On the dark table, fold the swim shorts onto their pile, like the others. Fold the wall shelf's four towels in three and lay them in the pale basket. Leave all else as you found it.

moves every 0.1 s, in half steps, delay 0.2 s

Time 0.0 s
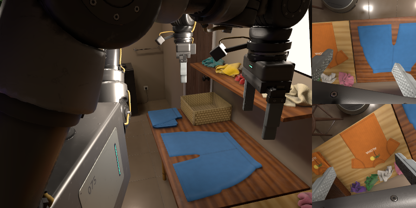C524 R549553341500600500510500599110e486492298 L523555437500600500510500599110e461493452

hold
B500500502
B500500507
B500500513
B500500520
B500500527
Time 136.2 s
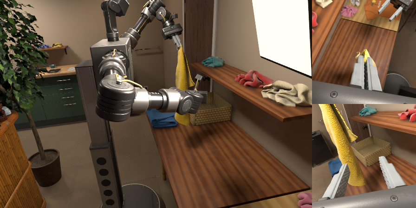C524 R543586476526521594596500474055e468551381 L532542539534576445407521471003e500483640

L506510499513522498500
L506510499512522496500
L505510497511522495500
L507508496508522494500
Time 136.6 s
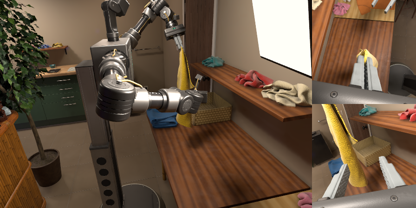C524 R543586476526521594596500474055e468551381 L533544539527581447404524487003e502484638

L507508496507522492500
L507508496507522492500
L507508496506522490500
L508510498506522490500
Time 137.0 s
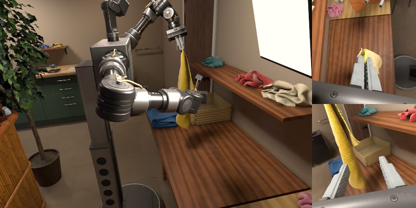C524 R543586476526521594596500474055e468551381 L535546538523583448404528503003e504485636

L508510498506522490500
L507508496506522490500
L507508496506524490500
L505510497506524490500
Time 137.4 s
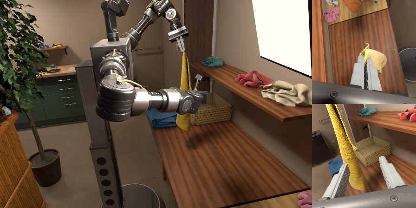C524 R543586476526521594596500474055e468551381 L537548538520584449408534519003e505486635

L508510498507522492500e502496490
L508508498507522492500
L508508498506522490500
L505510497506522490500
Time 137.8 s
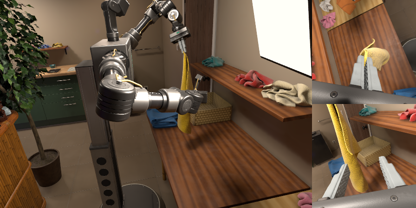C524 R543586476526521594596500474055e468551381 L538550537517585450415538535003e506486633

L508510498506522490500
L508508498506522490500
L508508498506522490500
L506508499506522490500
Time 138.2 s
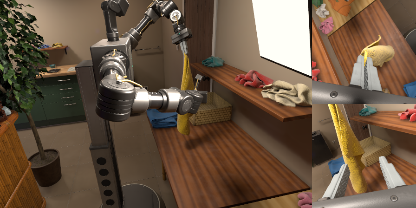C524 R543586476526521594596500474055e469551381 L540552536515586451424542549003e507486631

L506510499506522490500
L506510499506522490500
L508510498506522490500
L508508498507522492500
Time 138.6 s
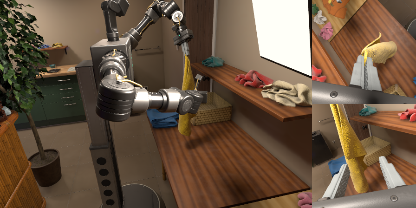C524 R543586476526521594596500474055e469551381 L541554536514587453435544562003e508486629

L504504500506514495500
hold
hold
L498500501
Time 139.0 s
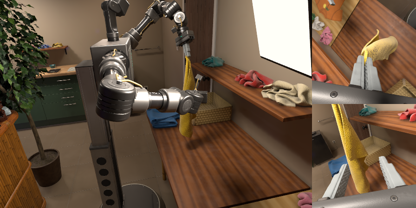C524 R543586476526521594596500474055e469551381 L543555536512588455445544571003e508486626

hold
hold
hold
hold
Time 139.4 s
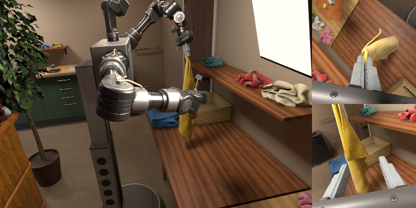C524 R543586476526521594596500474055e469551381 L542555536512588455445544571003e508486626

hold
hold
hold
hold
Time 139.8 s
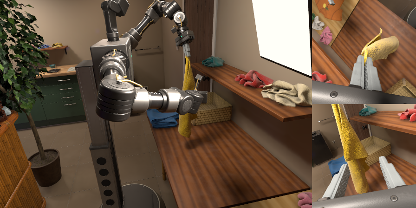C524 R543586476526521594596500474055e469551381 L542555536512588455445544571003e508486626

hold
hold
hold
hold
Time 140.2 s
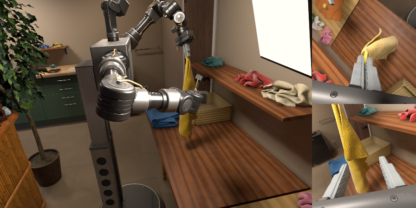C524 R543586476526521594596500474055e469551381 L542555536512588455445544571003e508486626

hold
hold
hold
hold
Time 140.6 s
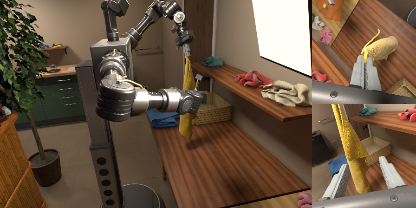C524 R543586476526521594596500474055e469551381 L542555536512588455445544571003e508486626

hold
hold
hold
hold
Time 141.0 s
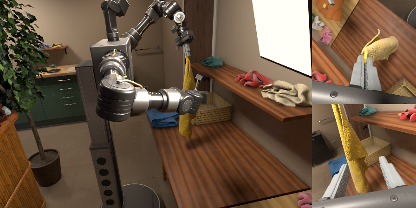C524 R543586476526521594596500474055e469551381 L542555536512588455445544571003e508486626

R485514514505504497497
R469530527511508495494
R460538536513512496500
R463536538513512496500
R467534541513512496500
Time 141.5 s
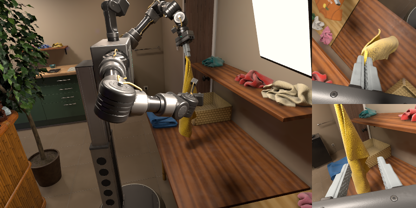C524 R539590479529516594595500470049e468552381 L542555536512588455445544571003e508486626

R472534543513512496495
R477532545513512496500
R483532546513512496500e551540517
R488530548513512494500
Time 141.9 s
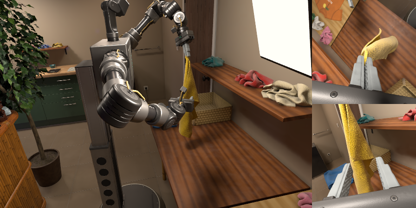C524 R533597488538506592593500462044e471556382 L542555536512588455445544571003e508486626

R491528549513512494497
R493528553513514494500
R494526555514516493500
R494526556514516493500
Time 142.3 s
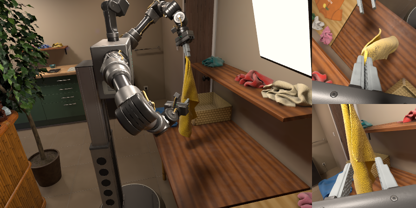C524 R531603497545497589589500455041e481566386 L542555536512588455445544571003e508486626

R495524554513514494500
R498514537507510496500
hold
hold
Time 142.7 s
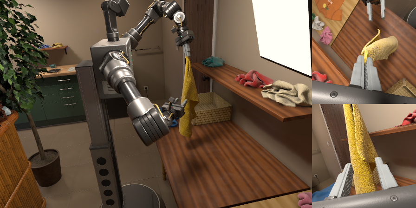C524 R530608508553487584584500446041e491583396 L542555536512588455445544571003e508486626

hold
hold
hold
hold
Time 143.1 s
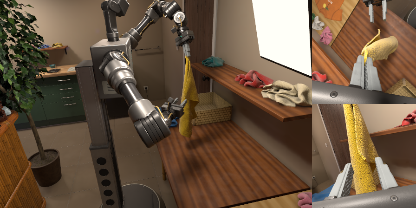C524 R530608509554486583584500445041e492586398 L542555536512588455445544571003e508486626

hold
hold
hold
hold
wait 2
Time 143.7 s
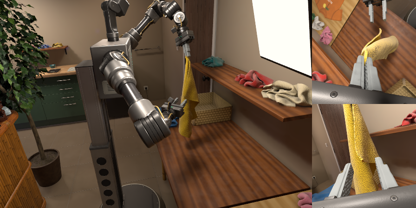C524 R530608509554486583584500445041e492586398 L542555536512588455445544571003e508486626

hold
hold
R507498514e517504512
R515494526e529508522
R521494534
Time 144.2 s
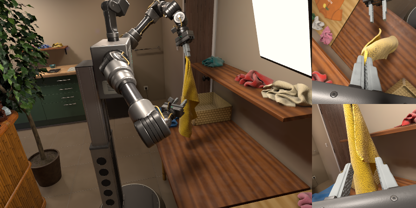C524 R530608509554486583584500445041e492586398 L542555536512588455445544571003e508486626

R522494536
R522494536499500498500
R521492534
R519492533
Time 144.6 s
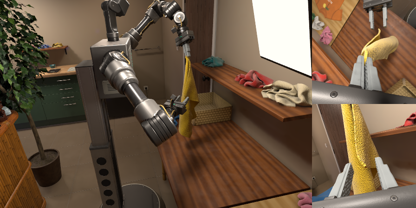C524 R534607516554486583584500445041e497588402 L542555536512588455445544571003e508486626

R518494531
R512496521
R506498508
hold
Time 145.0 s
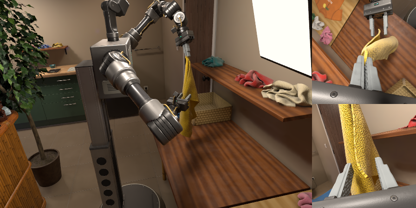C524 R538606522554486583584500445041e503591407 L542555536512588455445544571003e508486626

hold
hold
hold
hold
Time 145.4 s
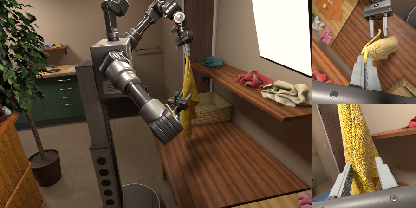C524 R538606522554486583584500445041e503591408 L542555536512588455445544571003e508486626

R501500502500500500488
hold
hold
hold
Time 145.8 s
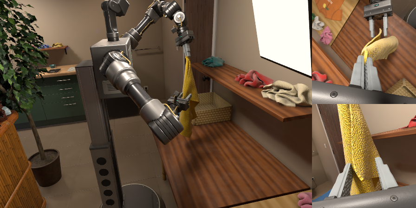C524 R538606523554486583584500445038e503591408 L542555536512588455445544571003e508486626

R497500499500500500490
hold
R500500500
hold
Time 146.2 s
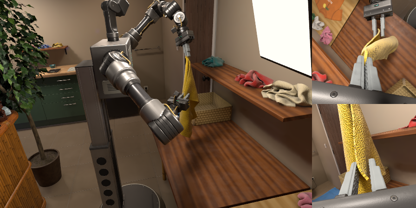C524 R538606522554486583584500445019e503591408 L542555536512588455445544571003e508486626

R500500500500500500491
hold
hold
R500498500500500500497
hold
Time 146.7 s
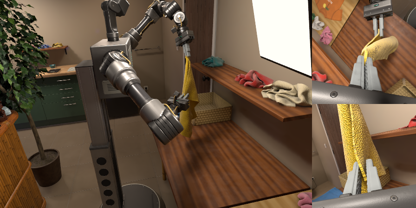C524 R538606522554486583584500445010e503591408 L542555536512588455445544571003e508486626

R500500500500500500505
hold
hold
R498500501500500500497
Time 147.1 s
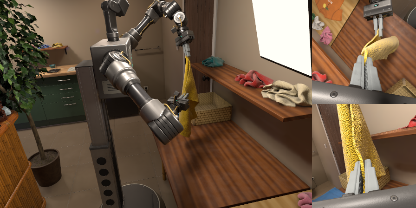C524 R538605522554486583584500445005e503591408 L542555536512588455445544571003e508486626

R498498501500500500495
R500498500500500500495
R500500500500500500505
hold
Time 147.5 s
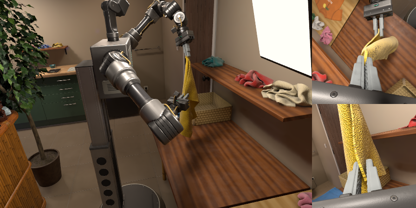C524 R538606522554486583584500445005e503591408 L542555536512588455445544571003e508486626

hold
hold
hold
hold
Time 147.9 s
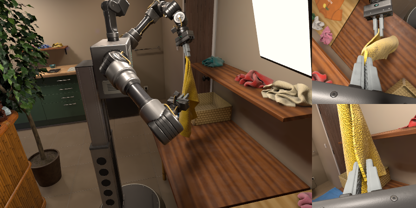C524 R538606522554486583584500445010e503591408 L542555536512588455445544571003e508486626

hold
hold
hold
hold
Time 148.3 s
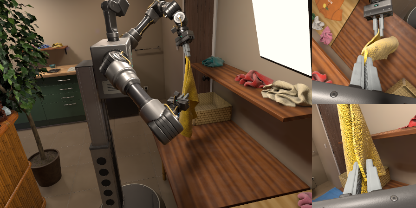C524 R538606522554486583584500445010e503591408 L542555536512588455445544571003e508486626

hold
hold
hold
hold
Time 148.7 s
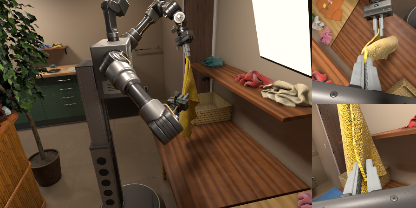C524 R538606522554486583584500445010e503591408 L542555536512588455445544571003e508486626

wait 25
R500500500500500500495
R500500500500500500495
R500498500500500500495
hold
hold
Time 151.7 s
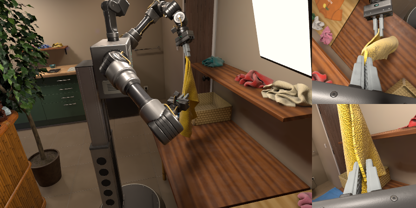C524 R538606522554486583584500445004e503591408 L542555536512588455445544571003e508486626

hold
hold
hold
hold
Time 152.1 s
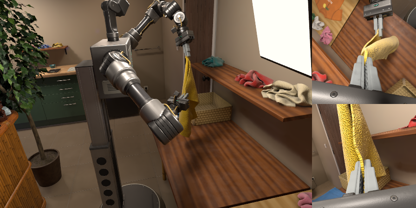C524 R538605522554486583584500445004e503591408 L542555536512588455445544571003e508486626

hold
hold
hold
hold
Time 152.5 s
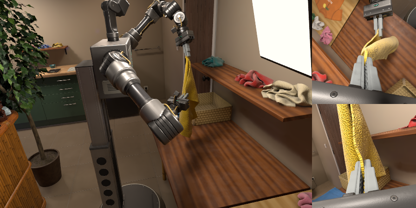C524 R538605522554486583584500445004e503591408 L542555536512588455445544571003e508486626

hold
hold
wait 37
R507500496493494504500 L503504505496492504500
R515498490483488506500 L507508510494484510500
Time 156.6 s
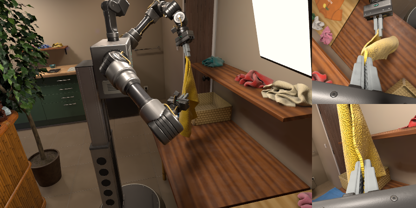C524 R538605522554486583584500445004e503591408 L542555536512588455445544571003e508486626

R522496485478484509500 L509512513493480512500
R522494485478484509500 L510512515493480512500
R519494484478484509500 L510514515490480512500
R519492484478484509500e509418478 L510512515490480512500
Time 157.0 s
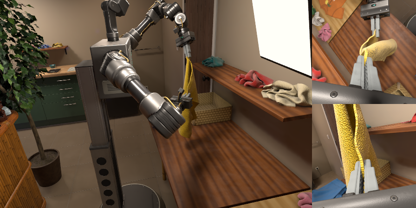C524 R541605520548497588588498452004e505582404 L544557538512587453435543563003e510488629

R520490486478484509500e511422486 L509514518493478512500
R521488488478482509500e508428489 L509514518493478512500
R521488488478482509500 L512516519491478513500
R522486487478484509500 L512516519491480513500
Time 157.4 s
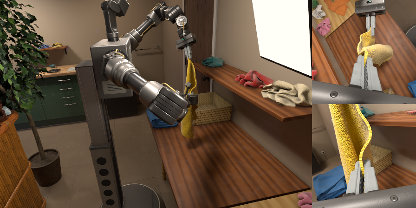C524 R545603517538513592593497462004e506567399 L546560541512586450424540551003e511493634

R523486488478484509500 L512516521493480512500
R522484491477484507500 L512516519493480512500
R522484491477484507500 L512516521493478512500e501518524
R522482491477484507500 L512518521491478513500e502520526
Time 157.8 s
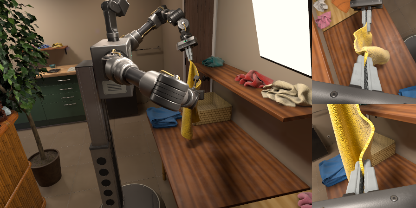C524 R550601515526529592596498474004e507555398 L548563545511584447414535537003e513498639

R522482491477484507500 L512518521491480513500
R523480493475484503500 L513520522489480514500
R523478493476484501500 L514520524489480514500
R526476494478484500500 L515520526487480515500
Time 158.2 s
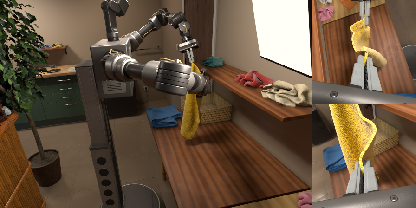C524 R554597513514544588599499485004e511544401 L551566548512582443407529522003e513502644

R526474494478482500500 L515522526487480515500
R526474494476482501500 L515522526487480515500
R526472494476484501500 L516524528489482514500
R526470494475484499500 L516524528489482514500
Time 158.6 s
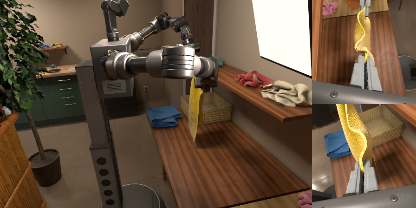C524 R559592511504558581600498497004e516534407 L554571553511578438402520507003e513509650

R529466495477484498500 L516524528487480515500
R529464495478482500500 L517526530488480517500
R529464495476482501500 L518526531488482517500
R527466496478484500500 L517524530489482514500
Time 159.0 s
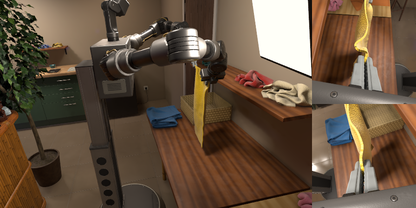C524 R565586510496570571600498508004e520523415 L557576559512574434401509492003e513517657

R518478500487490500500 L510516520493488508500
hold
R498498496497500499500 L499500498
hold
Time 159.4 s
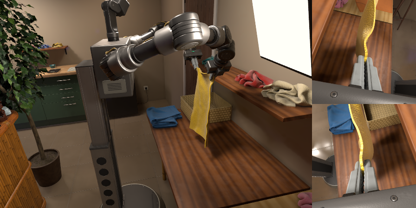C524 R570581510489578561598500517004e524513426 L560580564513571430402500483003e511523662

R498500496
hold
hold
R503500505
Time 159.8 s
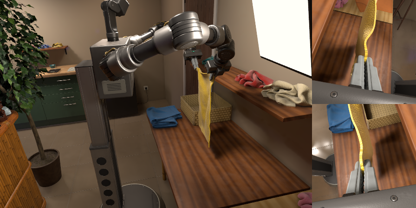C524 R569581509490579561599500517004e524512427 L560580563513571431402501483003e511523662

hold
L500500500
hold
hold
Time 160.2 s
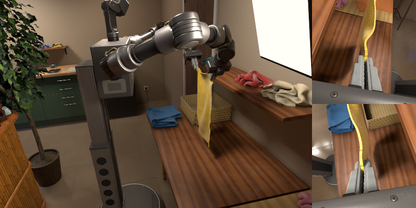C524 R570581510490579560599500517004e525513427 L560580564513571430402501483003e511523662

hold
hold
hold
hold
